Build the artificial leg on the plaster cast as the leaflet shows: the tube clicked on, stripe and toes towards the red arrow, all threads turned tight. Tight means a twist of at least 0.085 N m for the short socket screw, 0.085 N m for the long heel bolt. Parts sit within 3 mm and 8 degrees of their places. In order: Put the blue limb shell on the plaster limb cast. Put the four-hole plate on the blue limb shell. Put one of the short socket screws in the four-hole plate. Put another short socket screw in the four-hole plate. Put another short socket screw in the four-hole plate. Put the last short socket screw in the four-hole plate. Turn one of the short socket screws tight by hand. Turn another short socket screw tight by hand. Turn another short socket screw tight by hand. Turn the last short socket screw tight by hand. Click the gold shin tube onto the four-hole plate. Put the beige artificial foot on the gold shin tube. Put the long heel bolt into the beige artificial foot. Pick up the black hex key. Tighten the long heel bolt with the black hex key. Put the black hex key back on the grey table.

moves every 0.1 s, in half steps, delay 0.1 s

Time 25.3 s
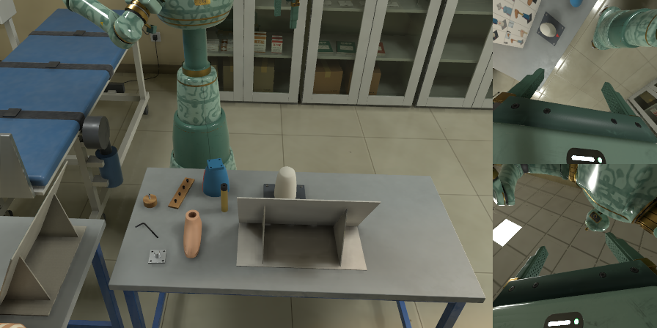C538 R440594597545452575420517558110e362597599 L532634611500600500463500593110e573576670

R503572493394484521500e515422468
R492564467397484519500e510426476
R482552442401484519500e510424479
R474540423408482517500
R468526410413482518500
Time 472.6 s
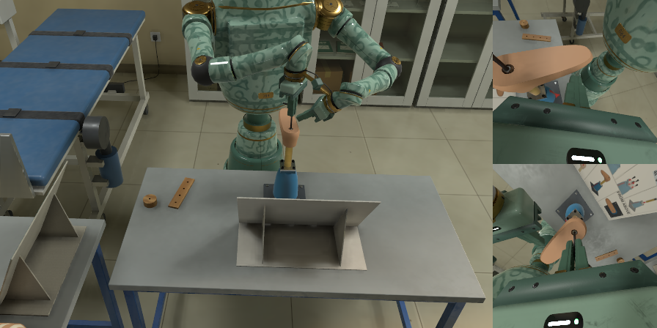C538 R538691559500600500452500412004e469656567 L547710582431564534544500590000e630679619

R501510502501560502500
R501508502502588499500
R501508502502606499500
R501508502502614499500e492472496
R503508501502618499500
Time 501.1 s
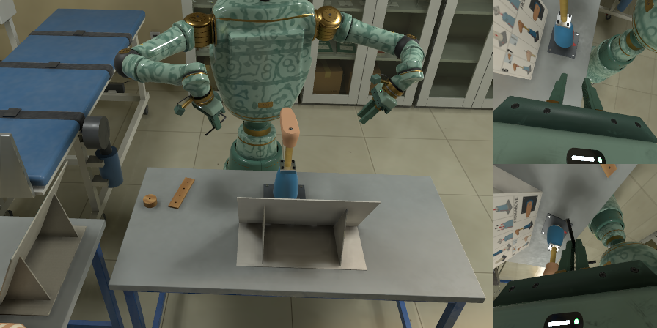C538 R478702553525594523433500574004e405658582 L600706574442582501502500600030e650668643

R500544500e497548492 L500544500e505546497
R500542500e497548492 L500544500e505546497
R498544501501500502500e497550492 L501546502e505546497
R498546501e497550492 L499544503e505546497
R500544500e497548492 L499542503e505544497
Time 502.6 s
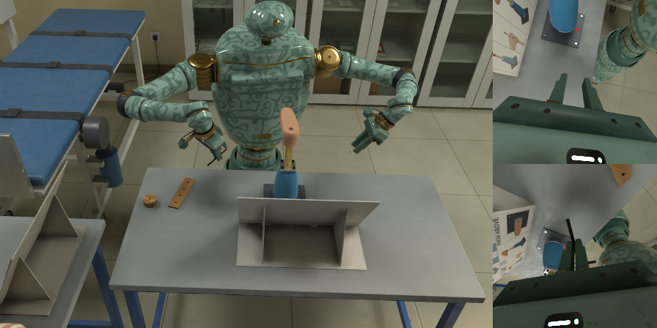C538 R478732554525594523433499575004e402693576 L600736574442582501502500600030e654700642

hold
hold
hold
R491504497497498499500
R476510490494492499500
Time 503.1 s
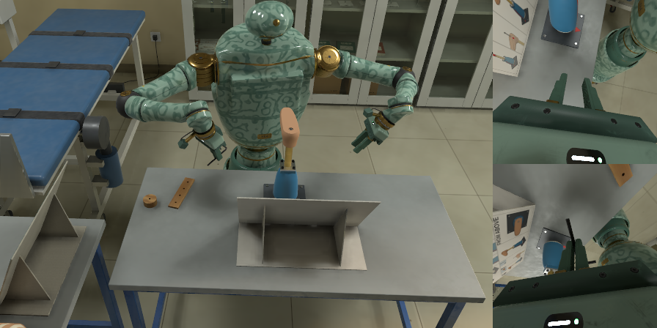C538 R478733554525594523433500574004e402693576 L600736574442582501502500600030e654700642

R448528477492482498500
R424544462488470501500 L500500500
R405558453482458502500
R396564447478448503500
R392568445475436502500
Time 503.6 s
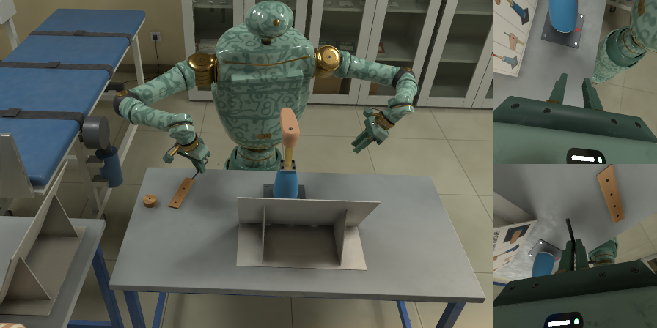C538 R461743545520596519417507555004e397697583 L600736574442582501502500600030e654700642

R392568445473428504500
R394570444473424506500
R397570442475422510500
R400570438478426510500
R404572437481434511500
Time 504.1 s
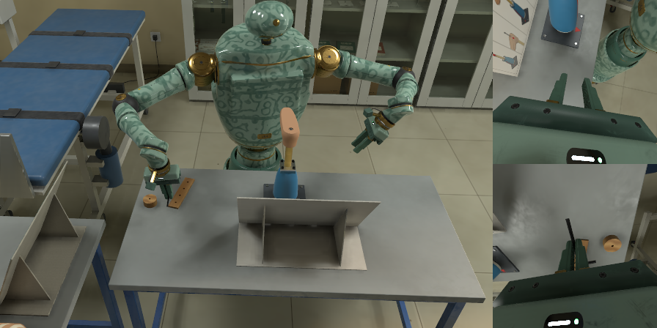C538 R434761530508599509401509490004e394703589 L600736574442582501502500600030e654700642

R417574443485446510500
R433574451488458508500
R458560466490472507500
R479540480493484504500
R494520492497492502500
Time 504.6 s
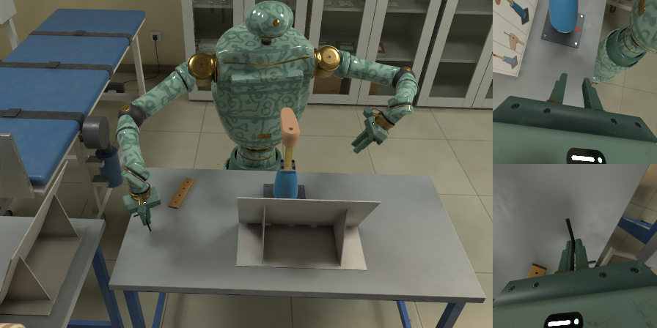C538 R417779518501600501412501453004e398712587 L600736574442582501502500600030e654700642

hold
hold
hold
R501504502
R501510502
R501516502
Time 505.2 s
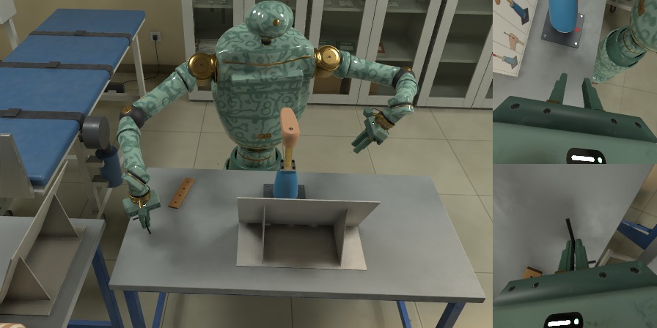C538 R417781517501600501413501451004e399713587 L600736574442582501502500600030e654700642

R500520500498500501500
R500520500
R500516500
R500512500
R500508500
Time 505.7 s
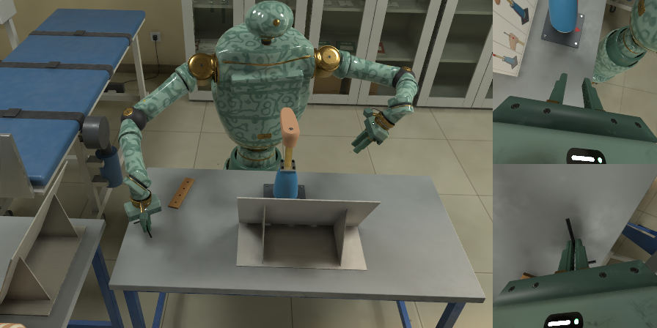C538 R417785517500600500413500451004e400715587 L600736574442582501502500600030e654700642

R501504502
R501504502
hold
hold
R501502502
hold
R501498502
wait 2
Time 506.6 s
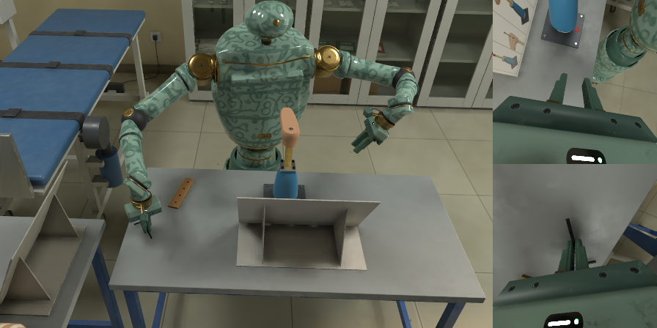C538 R417786517500600500413500451004e400716586 L600736574442582501502500600030e654700642

R498498501500500500521
hold
hold
hold
R500496500
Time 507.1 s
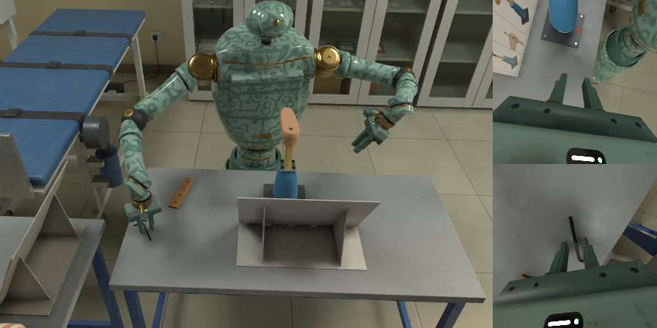C538 R417786517500600500413500451025e400716587 L600736574442582501502500600030e654700642

R500486500
R501472502
R501450502
R501432502
R500424500
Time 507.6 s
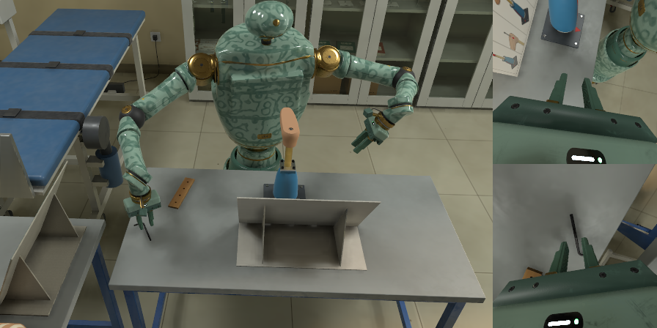C538 R417779517500600500413500451025e399713587 L600736574442582501502500600030e654700642

R500428500e487464499
R501442502
R501460502
R500480500
hold
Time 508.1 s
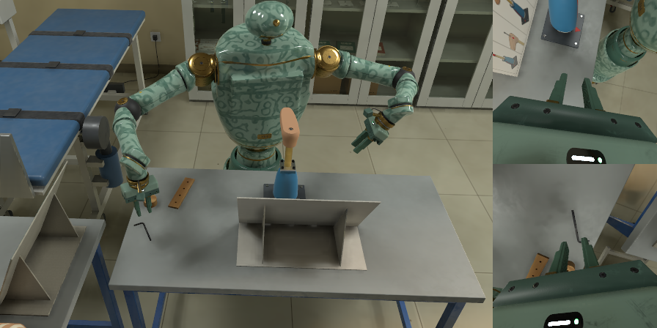C538 R417764517500600500413500451025e396706587 L600736574442582501502500600030e654700641

hold
hold
hold
hold
hold
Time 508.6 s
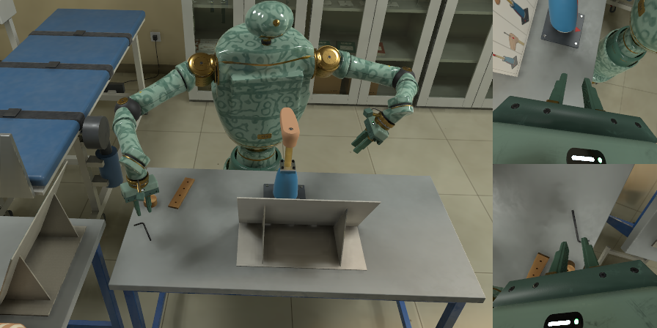C538 R417764517500600500413500451025e396706587 L600736574442582501502500600030e654700642

hold
hold
hold
hold
hold
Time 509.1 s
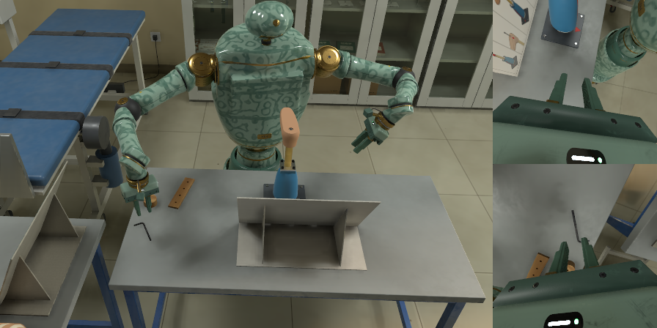C538 R417764517500600500413500451025e396706587 L600736574442582501502500600030e654700642

done
